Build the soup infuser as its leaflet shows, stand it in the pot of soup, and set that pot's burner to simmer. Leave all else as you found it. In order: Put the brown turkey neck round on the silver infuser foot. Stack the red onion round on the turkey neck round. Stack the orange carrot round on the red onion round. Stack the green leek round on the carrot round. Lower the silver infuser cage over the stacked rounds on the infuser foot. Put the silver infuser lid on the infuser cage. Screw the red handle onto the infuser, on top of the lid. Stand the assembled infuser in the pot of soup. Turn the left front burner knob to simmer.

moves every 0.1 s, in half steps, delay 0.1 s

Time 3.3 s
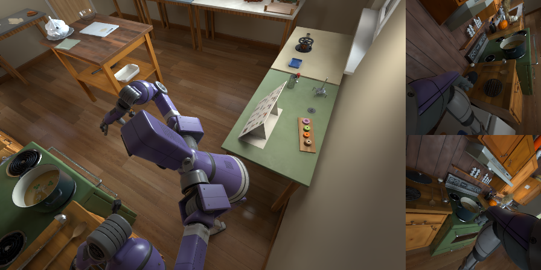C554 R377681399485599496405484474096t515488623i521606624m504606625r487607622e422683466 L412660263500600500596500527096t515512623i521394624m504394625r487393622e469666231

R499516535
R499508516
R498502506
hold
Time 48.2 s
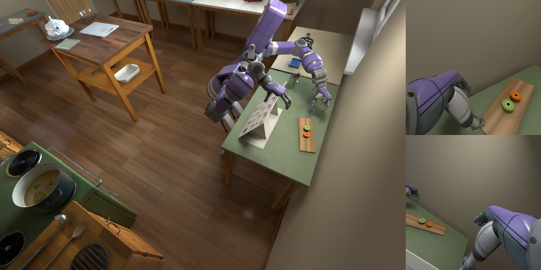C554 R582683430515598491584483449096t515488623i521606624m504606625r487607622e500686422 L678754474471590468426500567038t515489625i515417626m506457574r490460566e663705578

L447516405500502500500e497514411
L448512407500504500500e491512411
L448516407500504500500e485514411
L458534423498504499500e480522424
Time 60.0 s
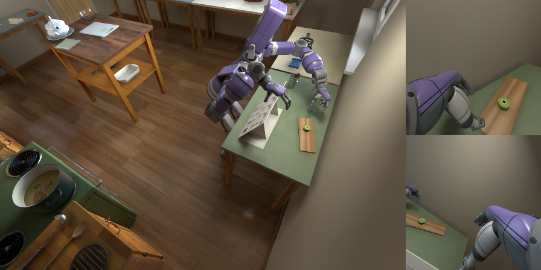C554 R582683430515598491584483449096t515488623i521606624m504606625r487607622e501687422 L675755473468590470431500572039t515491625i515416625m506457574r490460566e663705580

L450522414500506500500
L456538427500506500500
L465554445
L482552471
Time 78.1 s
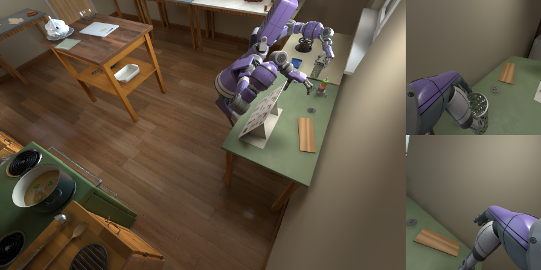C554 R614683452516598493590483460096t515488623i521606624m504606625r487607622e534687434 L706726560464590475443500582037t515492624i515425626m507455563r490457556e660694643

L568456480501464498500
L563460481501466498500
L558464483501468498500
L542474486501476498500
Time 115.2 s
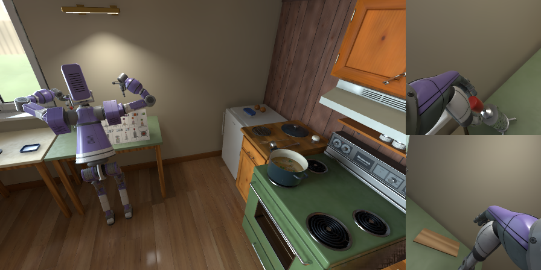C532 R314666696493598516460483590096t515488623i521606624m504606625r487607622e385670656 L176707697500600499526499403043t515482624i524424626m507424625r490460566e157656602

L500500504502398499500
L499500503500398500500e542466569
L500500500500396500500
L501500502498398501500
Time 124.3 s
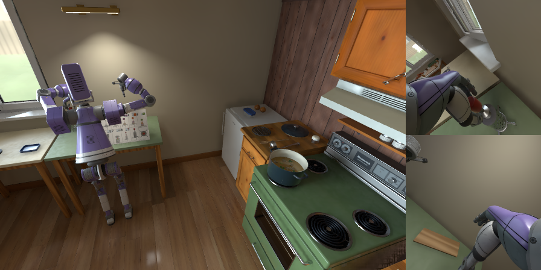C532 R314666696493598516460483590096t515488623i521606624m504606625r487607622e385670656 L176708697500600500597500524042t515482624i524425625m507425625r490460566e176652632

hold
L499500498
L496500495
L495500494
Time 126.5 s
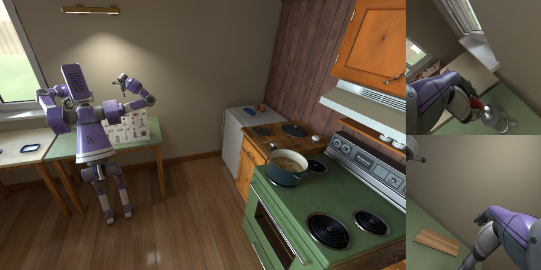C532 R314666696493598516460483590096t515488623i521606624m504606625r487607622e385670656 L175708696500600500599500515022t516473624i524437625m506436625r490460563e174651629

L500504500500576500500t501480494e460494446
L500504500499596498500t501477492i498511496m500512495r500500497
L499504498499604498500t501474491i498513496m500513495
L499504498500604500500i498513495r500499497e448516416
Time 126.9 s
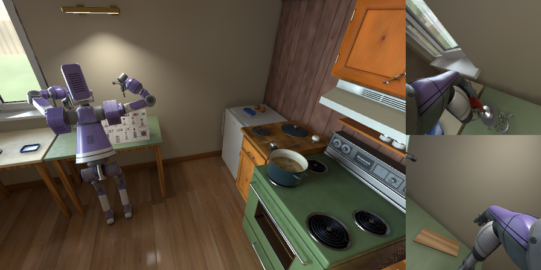C532 R314666696493598516460483590096t515488623i521606624m504606625r487607622e385670656 L175708696500600500588500453022t516473624i523437625m506436625r490460559e164652616

L499506498500606500500t500473491
L497506499500604500500
L497504497500600500500r500499499e472530443
L497504497502596499500
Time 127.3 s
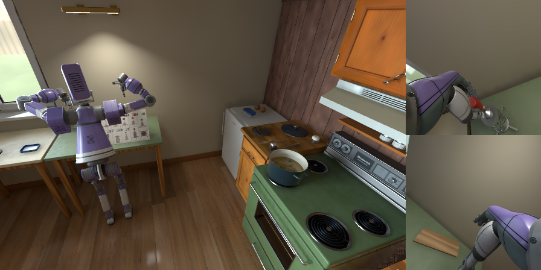C532 R314666696493598516460483590096t515488623i521606624m504606625r487607622e385670656 L175708695499600499531500405021t516472624i523436625m506436625r490459557e156657602

L496506500501594497500
L496506500499592498500r499499499
L494506501500592500500
L494506501500592500500
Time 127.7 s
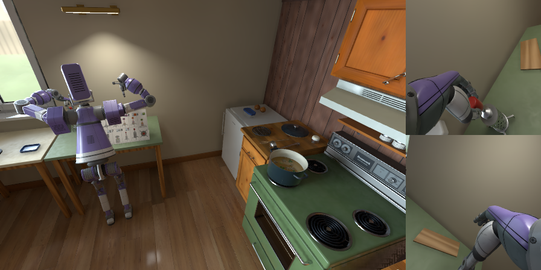C532 R314666696493598516460483590096t515488623i521606624m504606625r487607622e385670656 L175708695500600499463499407021t516472624i523436625m506436625r489457556e155664601

L496506502500596500500
L496506502500602500500
L496506502499602498500t499474491
L498506501499604498500e559504605
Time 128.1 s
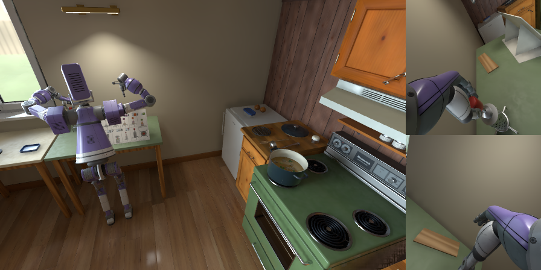C532 R314666696493598516460483590096t515488623i521606624m504606625r487607622e385670656 L175708695500600500410500456021t516472624i523436625m506435625r489457556e160669616

L499506503500594500500
L499506503498572501500
L500506500498548501500
hold
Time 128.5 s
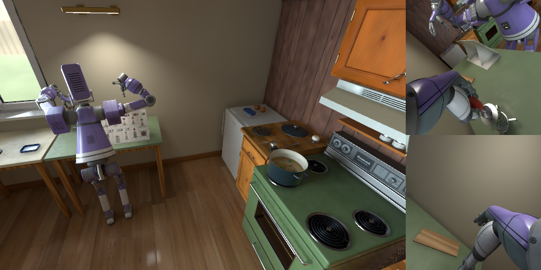C532 R314666696493598516460483590096t515488623i521606624m504606625r487607622e385670656 L175708695500600500400500509021t516472624i523436625m506436625r489457556e173669634

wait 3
Lt499487496i499507498m500507497
Lt500499500i500500501m500501500
Lt500501500i500499500m500499500
Lt500501500i500499500m500498500
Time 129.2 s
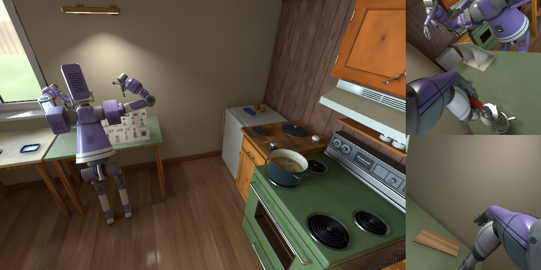C532 R314666696493598516460483590096t515488623i521606624m504606625r487607622e385670656 L175708695500600500401500511024t516474624i524435626m506435625r489457556e173669634

Lt500502500i500498499m500498500
Lt500502500i500498500m500498500
Lt499508500i499492500m500492500r500501504
Lt499507500i499490500r501502506
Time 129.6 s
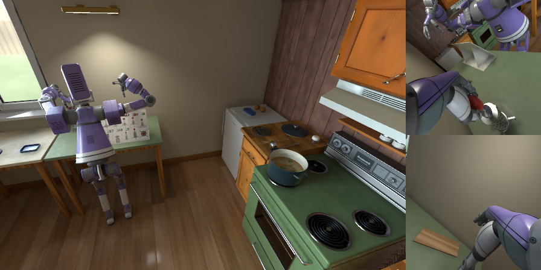C532 R314666696493598516460483590096t515488623i521606624m504606625r487607622e385670656 L175708695500600500401500511029t516476624i524432625m506432625r489457556e173669634

L501500502500502500500i500492500r501503507
Li500498500r500501506
L500500500r500500504
Li500502500r500500503
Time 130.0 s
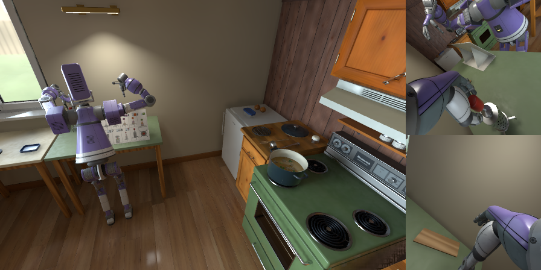C532 R314666696493598516460483590096t515488623i521606624m504606625r487607622e385670656 L175708696500600500401500512043t515482624i523423625m506425625r490460564e174669635

L499500498500488500500
L500500500500468500500r500500501
L499500498500442500500t500499500e442500432
L498498496500418500500
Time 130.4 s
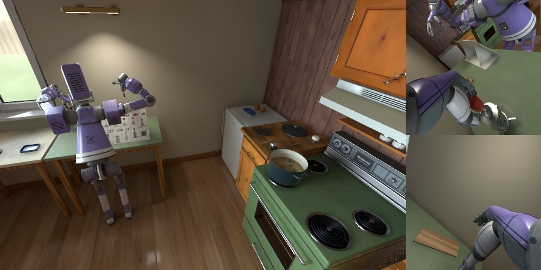C532 R314666696493598516460483590096t515488623i521606624m504606625r487607622e385670656 L175709696500600500400500495043t515482624i523425625m506425625r490460566e167669627

L500496496502402499500
L501494497502400499500e451486397
L501496497501398497500
L502498499502402499500
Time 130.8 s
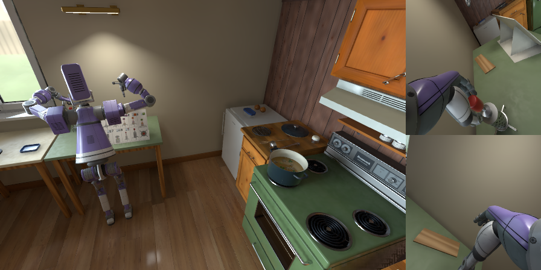C532 R314666696493598516460483590096t515488623i521606624m504606625r487607622e385670656 L174708695499600499428499431042t515482624i523425625m506425625r490460566e156667606

L502500499502406499500
L502498499502410499500e497470469
L502498499502410499500
L503498501502410499500e510466507
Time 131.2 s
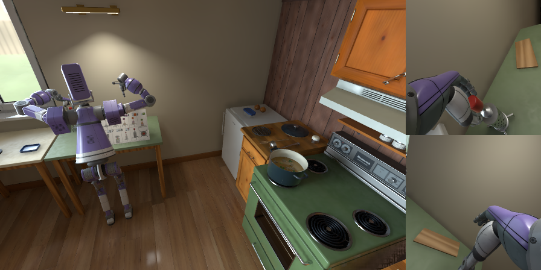C532 R314666696493598516460483590096t515488623i521606624m504606625r487607622e385669655 L175708695499600499490499400042t515482624i523425625m506425625r490460566e154661598

L501502502499408498500
L501500502500402500500
L501498502500400500500e531464558
L501498502500396500500
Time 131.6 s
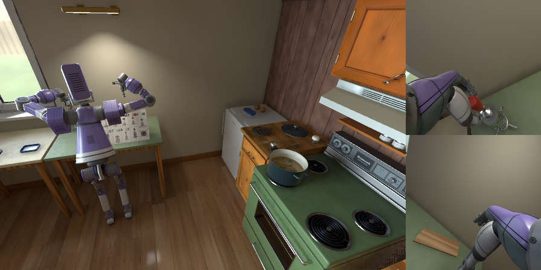C532 R314666696493598516460483590096t515488623i521606624m504606625r487607622e385670656 L175708695500600500557499418042t515482624i523425625m506425625r490460566e159654607

L499500503500398500500
L501502502500398500500e551488582
L500502500498400501500
L502500499498418501500e546498562
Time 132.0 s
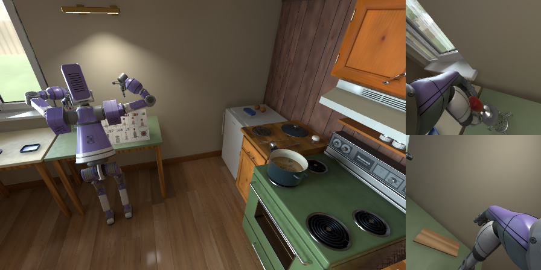C532 R314666696493598516460483590096t515488623i521606624m504606625r487607622e385670656 L175708695500600501598500480042t515482624i523425625m506425625r490460566e169651623

L503500501498440501500
L502500499498468501500
L502502499500488500500
hold
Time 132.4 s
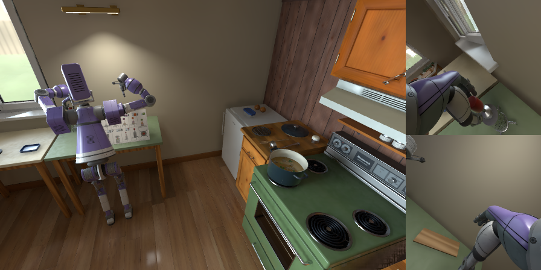C532 R314666696493598516460483590096t515488623i521606624m504606625r487607622e385670656 L175708695500600500598500517042t515482624i523425625m506425625r490460566e174651629

hold
Lt500498500i500502500m500503500
Lt500495500i500505500m500505500
Lm500505500
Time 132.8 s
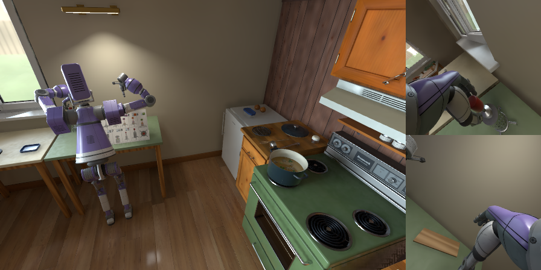C532 R314666696493598516460483590096t515488623i521606624m504606625r487607622e385670655 L175708695500600500598500518038t515480624i523427625m506427625r490460566e174651629

Lt500496500i500505500m500505500
Lt500496500i500505500m500505500
Lt500496500i500505500m500505500
Lt500496500i500502500m500505500
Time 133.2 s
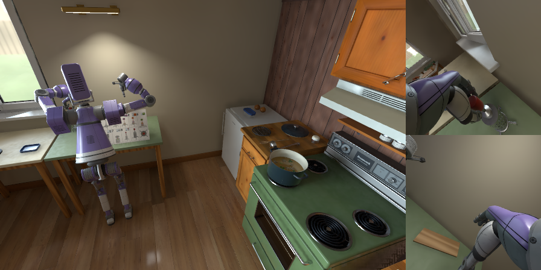C532 R314666696493598516460483590096t515488623i521606624m504606625r487607622e385670655 L175708695500600500598500517027t515475624i523432626m506433626r490460566e174651629

Lt500496500i500499500m500500499
Lt500497499i500503499m500503499
Lt501487497i499509498m500508497r500500498
L500500500t502478492i499514496m499513495r500500497
Lt503473490i498515495m499515494
L500500500500502500500r500500497
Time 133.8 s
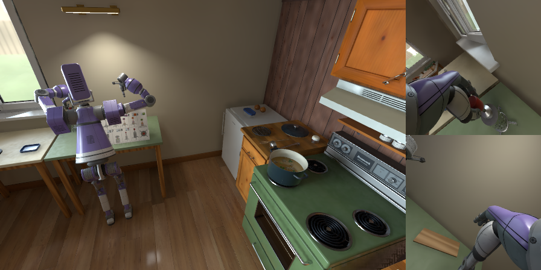C532 R314666696493598516460483590096t515488623i521606624m504606625r487607622e385670655 L175708695500600500598500517022t515471624i524434625m506435625r490460564e174652629

L500500500500518500500i498514496r500500497
L500502500499540498500
L497504499499566498500r500500497e463494449
L497504499500588500500
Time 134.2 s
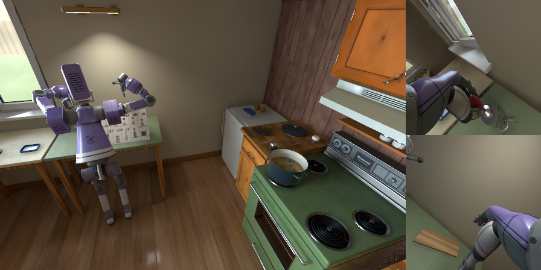C532 R314666696493598516460483590096t515488623i521606624m504606625r487607622e385670655 L175708695500600500599500488021t516471624i524435625m505435625r490460560e169651623

L497504497500600500500
L497504499500600500500t501474491r500499498e450520419
L497504499500602500500
L497504499500602500500e465526428
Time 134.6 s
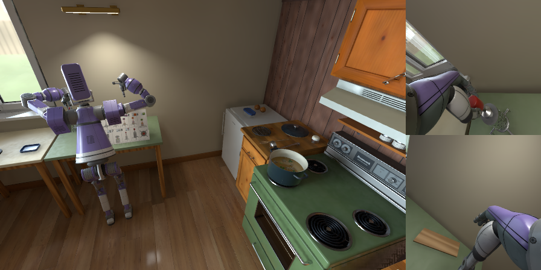C532 R314666696493598516460483590096t515488623i521606624m504606625r487607622e385670655 L175708695500600500565500424021t516471624i524435625m505436625r490459558e159655607

L496504500499596498500t501474490i497515495r500499498
L496504500499594498500
L496504500500590500500
L494504501502590499500
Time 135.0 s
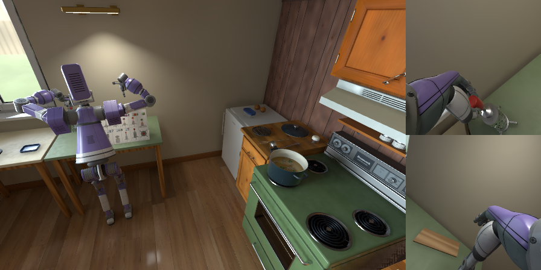C532 R314666696493598516460483590096t515488623i521606624m504606625r487607622e385670656 L175708695499600499500499400021t516471624i523434625m505436625r490458556e155661599

L494504501500590500500
L495506502500594500500
L495506504499596498500t499474490r500499500
L495506504499598498500
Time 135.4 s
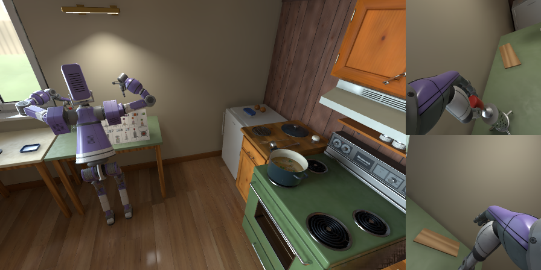C532 R314666696493598516460483590096t515488623i521606624m504606625r487607622e385670656 L174708695499600500436500423021t517471624i523434625m505436625r490458556e155667605

L497506503499600498500
L499506503498602501500
L501506502498594501500e567496603
L501506502498574501500
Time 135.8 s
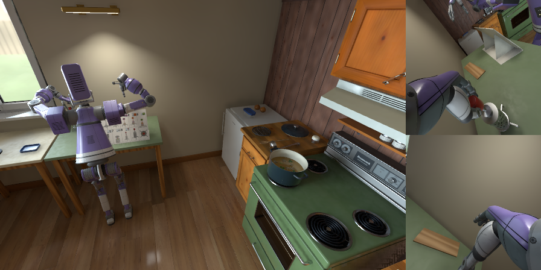C532 R314666696493598516460483590096t515488623i521606624m504606625r487607622e385670656 L174708695500600501401500485021t517471624i523434625m505436625r490457556e166669626

L499506503498552501500t498474491
L501506502498524501500
hold
hold
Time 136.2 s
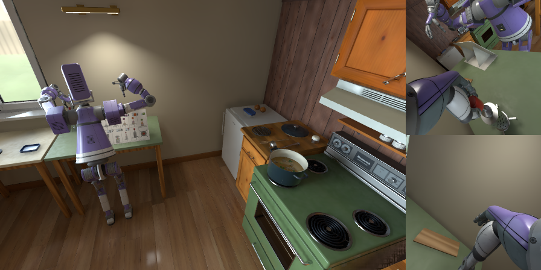C532 R314666696493598516460483590096t515488623i521606624m504606625r487607622e385670656 L174708695500600501400500508021t516472624i523435625m505436625r490457556e173669634

hold
Lt499484495i499509497m501508497
Lt500497500i500501500m500501500
Lt500501500i500499500m500499500
Lt500501500i500499500m499499500
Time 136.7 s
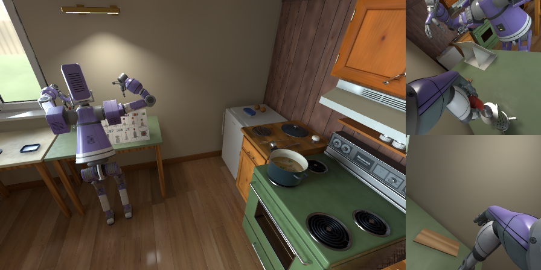C532 R314666696493598516460483590096t515488623i521606624m504606625r487607622e385670656 L174708696500600500400500508024t516473624i524434625m506435625r490457556e173669634

Lt500502500i499498500m500498500
L498502501t500502500i499498500m500498500
Lt500507500i499494500m500493500r500501503
Lt500508500i500492500m500492500r500501505
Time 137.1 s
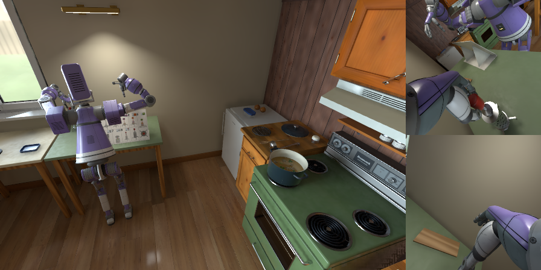C532 R314666696493598516460483590096t515488623i521606624m504606625r487607622e385670656 L174709696500600500400500508029t516475624i523429626m505433625r490457556e173669634

Lt499506500m501493500r500501505
Li501499500r500501506
Lr500501505
Lr500501504
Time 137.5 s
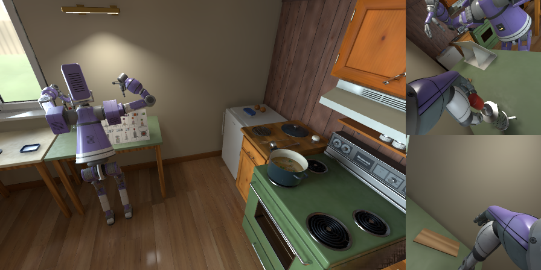C532 R314666696493598516460483590096t515488623i521606624m504606625r487607622e385670656 L174709696500600500400500508043t515482624i524423626m506425625r490459563e173669634

L500500500500492500500
L502500499500474500500
L501500497500450500500e447500436
L500498496500422500500
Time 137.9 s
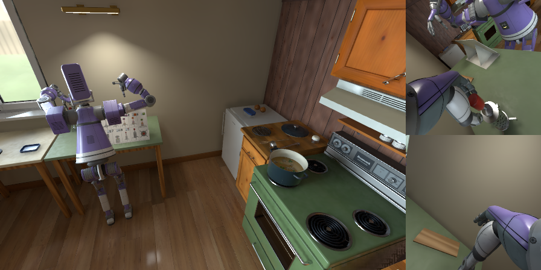C532 R314666697493598516460483590096t515488623i521606624m504606625r487607622e385670656 L174709696499600500400499495043t515482624i524424626m506425625r490459565e167669628

L500496496502404499500e433494392
L503496497502396499500
L505496496501400497500e464480411
L504496498504404498500
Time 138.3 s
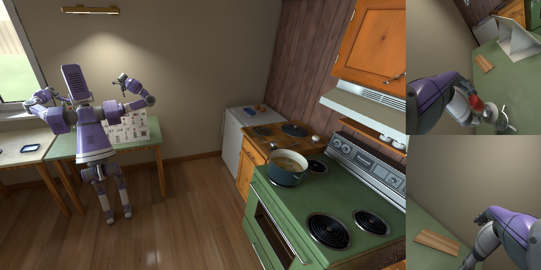C532 R314666696493598516460483590096t515488623i521606624m504606625r487607622e385670656 L174708695499600499427498432043t515482624i524424626m506425625r490459566e156667607

L502498499502406499500
L502500499502408499500
L502498499502412499500e503464483
L502500499501410497500
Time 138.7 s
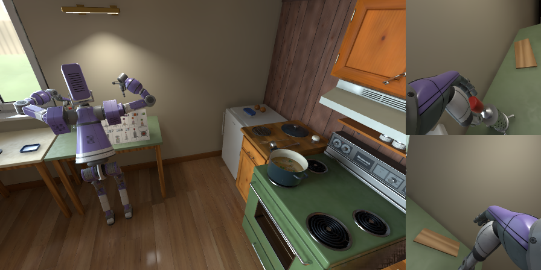C532 R314666696493598516460483590096t515488623i521606624m504606625r487607622e385670656 L175708695499600500488499401043t515482624i524424626m506425625r490459566e155660598

L503500501500404500500
L501500502500402500500
L499498503500400500500e531466558
L498500501500398500500
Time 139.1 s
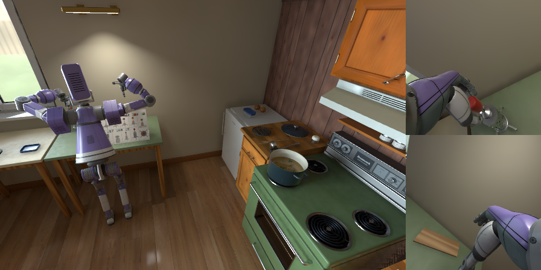C532 R314666696493598516460483590096t515488623i521606624m504606625r487607622e385670656 L175708694501600500556500417043t515482624i524424626m506425625r490459566e159653606

L501498502500398500500
L501500502498398501500e553480582
L500502500498400501500
L502500499498412501500
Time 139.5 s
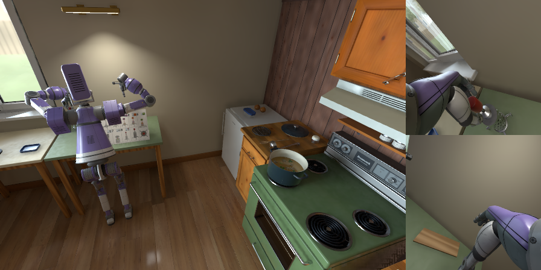C532 R314666696493598516460483590096t515488623i521606624m504606625r487607622e385670656 L175708695500600501598500479043t515482624i524424626m506425625r490459566e169650623

L503502501498434501500
L502500499498460501500
hold
L500500500
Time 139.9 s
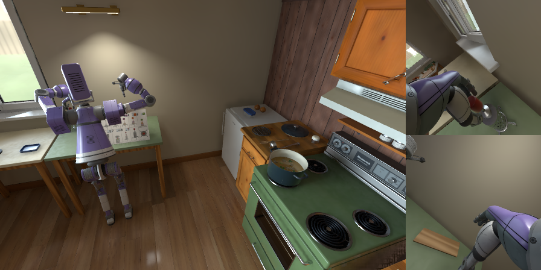C532 R314666696493598516460483590096t515488623i521606624m504606625r487607622e385670656 L175708695500600500598500520043t515482624i524424626m506425625r490459566e175651630

hold
hold
hold
Lt500496500i500505500m500504500
Lt500495500i500506500m500505500
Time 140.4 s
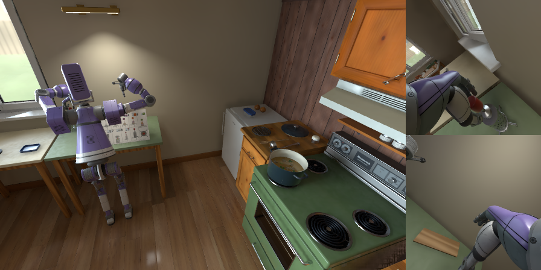C532 R314666696493598516460483590096t515488623i521606624m504606625r487607622e385670656 L175708695500600500598500520041t515481624i524425626m506425625r490459566e175651630

Li500506500m500505500
Lt500496500i500506500m500505500
Lt500496500i500506500m500505500
Lt500496500i500506500m500505500
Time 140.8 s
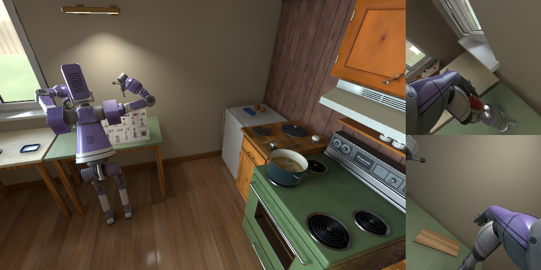C532 R314666696493598516460483590096t515488623i521606624m504606625r487607622e385670656 L175708695500600500598500520029t515476624i524433626m506431626r490459566e175651630

Lt500496500i499501500m500500499
Lt500496500m500498500
Lt500494498i499506498m500505498
Lt501484496i499513497m500511497r500500498
Lt502482494i499514496m499513496r500500497
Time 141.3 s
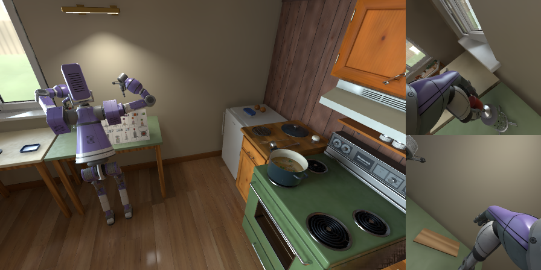C532 R314666696493598516460483590096t515488623i521606624m504606625r487607622e385670656 L175708695500600500598500520024t515472624i524434626m506432625r490459565e175651630

Lt502481494
L502500499500506500500t502480494r500500497
L502502499500524500500r500500497
L499504498502548499500t502478493i497513496m500511496e475490465
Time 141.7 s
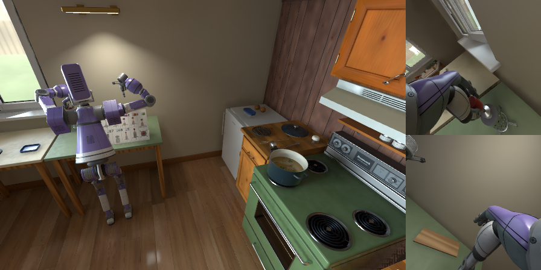C532 R314666696493598516460483590096t515488623i521606624m504606625r487607622e385670656 L175708695499600500599501516022t515472624i525436626m505434625r490459562e173651628

L499504498499574498500t502475491i497515495m500512495r500499497
L500504496499592498500t503474490m500513495
L500504496500602500500i497516495r500499497e445512418
L498504496500602500500t502474491
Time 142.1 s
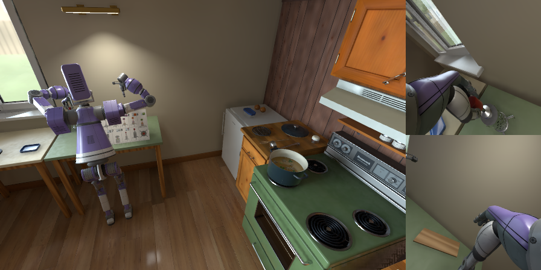C532 R314666696493598516460483590096t515488623i521606624m504606625r487607622e385670656 L175708694500600500592500460021t516471624i525436626m505434625r490458558e164651614

L498504496499602498500r500499498
L497506497499600498500e464528426
L497506497500600500500
L495506498500596500500
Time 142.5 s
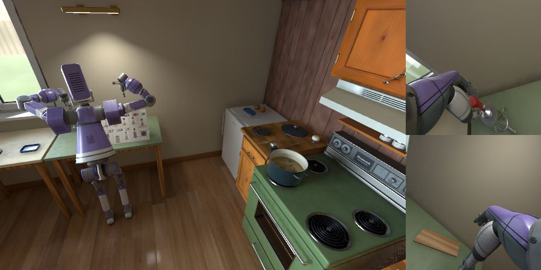C532 R314666696493598516460483590096t515488623i521606624m504606625r487607622e385670656 L175708694500600500539500408021t516471624i524435626m505435625r490457556e156657600

L493506499500594500500
L493506499500588500500
L494506501499588498500t500475490
L492506502499594498500
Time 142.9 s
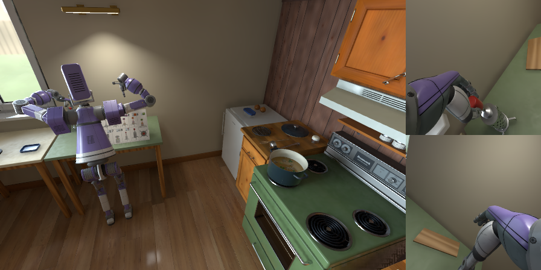C532 R314666696493598516460483590096t515488623i521606624m504606625r487607622e385670656 L174708694499600500471500404021t517471624i524435626m505435625r490457556e154664599

L492506502500596500500
L495506502500602500500
L497506503498602501500
L498508505498602501500
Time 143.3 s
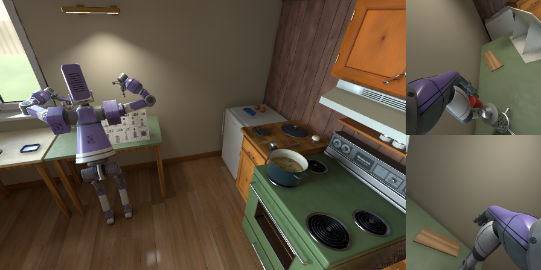C532 R314666696493598516460483590096t515488623i521606624m504606625r487607622e385670656 L174708694500600501415500448021t516471624i524436626m505435625r490457556e159669615

L499508503497586499500t499474491e563496599
L499506503497564499500e561490580
L499506503498540501500
L501506502499518503500
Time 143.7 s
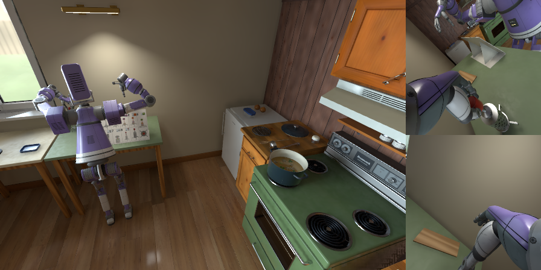C532 R314666696493598516460483590096t515488623i521606624m504606625r487607622e385670656 L173708695501600500400501502021t516472624i524436626m505435625r490457556e171668632

hold
L501506502
Lt499475492i498513496m500510496
Lt499489497i499506498m501505498
